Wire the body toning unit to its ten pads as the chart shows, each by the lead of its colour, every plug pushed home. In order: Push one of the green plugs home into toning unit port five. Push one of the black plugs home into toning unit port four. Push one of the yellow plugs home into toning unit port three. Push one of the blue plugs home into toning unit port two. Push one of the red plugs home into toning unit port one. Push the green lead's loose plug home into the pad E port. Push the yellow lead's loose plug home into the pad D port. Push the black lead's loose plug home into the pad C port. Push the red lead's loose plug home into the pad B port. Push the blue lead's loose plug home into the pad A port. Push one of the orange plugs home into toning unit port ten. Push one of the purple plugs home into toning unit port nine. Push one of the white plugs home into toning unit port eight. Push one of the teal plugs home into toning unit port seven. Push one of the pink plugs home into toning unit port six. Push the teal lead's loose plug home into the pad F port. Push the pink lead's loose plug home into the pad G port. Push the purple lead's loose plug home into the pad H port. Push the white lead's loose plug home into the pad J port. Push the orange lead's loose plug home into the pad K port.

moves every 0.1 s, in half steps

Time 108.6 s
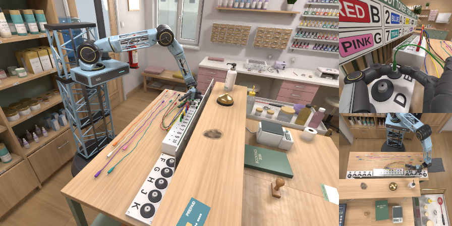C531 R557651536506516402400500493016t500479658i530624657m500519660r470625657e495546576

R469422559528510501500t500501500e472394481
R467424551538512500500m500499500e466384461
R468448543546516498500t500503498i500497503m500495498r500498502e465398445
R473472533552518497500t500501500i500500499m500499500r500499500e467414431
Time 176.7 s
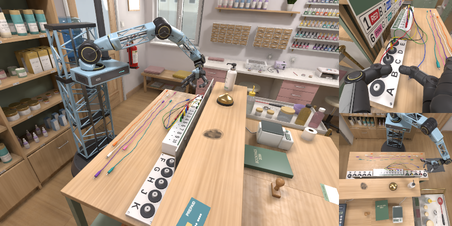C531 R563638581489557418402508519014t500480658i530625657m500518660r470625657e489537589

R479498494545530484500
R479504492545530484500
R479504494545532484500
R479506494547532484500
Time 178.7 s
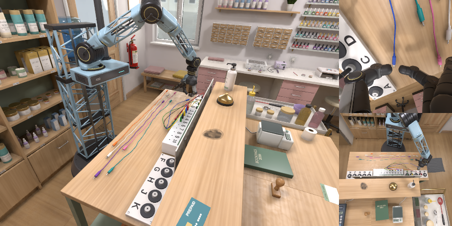C531 R545657579497600505439495579014t500480658i530625657m500518660r470625657e476507533

R491546493500502500500
R494542497
R494534497
R498522498
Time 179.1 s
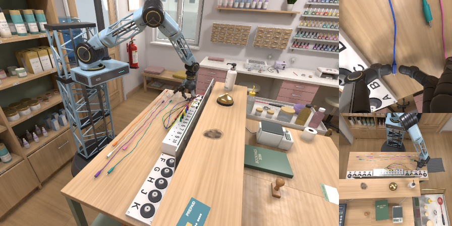C531 R544664578497600504439495579014t500480658i530625657m500518660r470625657e479512533

R500510498
hold
hold
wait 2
R500502500
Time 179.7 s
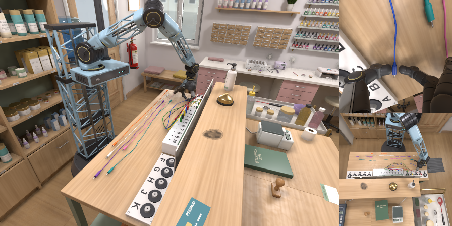C531 R544665578497600504439495579014t500480658i530625657m500518660r470625657e480512533

R500506500
R500506500
hold
hold
R500502500
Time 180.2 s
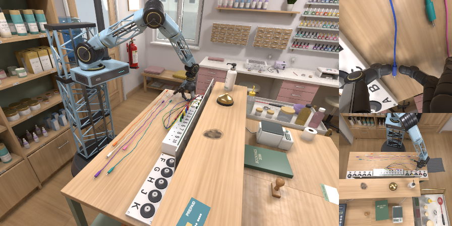C531 R544666578497600504439495579014t500480658i530625657m500518660r470625657e480513533

Rt500503500m500496500
Rt500505500m500495500
Rm500495500
Rt500504500m500495500
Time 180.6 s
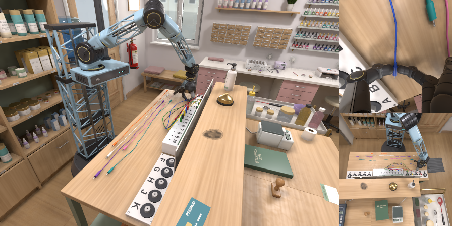C531 R544667578497600504439495579006t500484658i530625657m500513661r470625657e480513533

Rt500499500m500499499
Rt500501498i500498502m500495496r500497502
R498502500i500495504m500495497r500494505
Rt500503498i500495504r500493506
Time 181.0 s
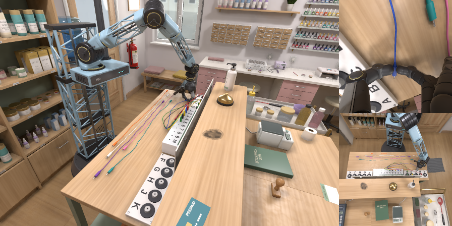C531 R544667578497600504439495579004t500484657i530621660m500511659r470621660e480513533

Ri500495504r500494505
Ri500494505r500494505
R500502498i500494505r500495504
hold
